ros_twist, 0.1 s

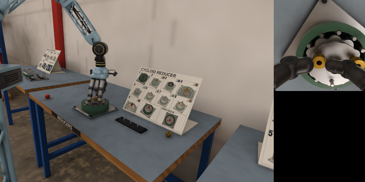R 443 -413 94, 0 0 -100, -97 24 0, 17, tips 0 -21 158, 30 94 176, 0 19 161, -30 95 177. Camera -581 -553 432, 95 -8 -29, -7 -100 5

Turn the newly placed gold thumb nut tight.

twist: {linear: {x: 0.002, y: 0.003, z: 0.000}, angular: {x: 0.01, y: -0.06, z: -1.70}}
gripper: {position: 0.002}
thumb: {thumb_x: 0.000, thumb_y: 0.000, thumb_z: 0.000}
index: {index_x: 0.000, index_y: 0.000, index_z: 0.000}
middle: {middle_x: 0.000, middle_y: 0.000, middle_z: 0.000}
ring: {ring_x: 0.000, ring_y: 0.000, ring_z: 0.000}
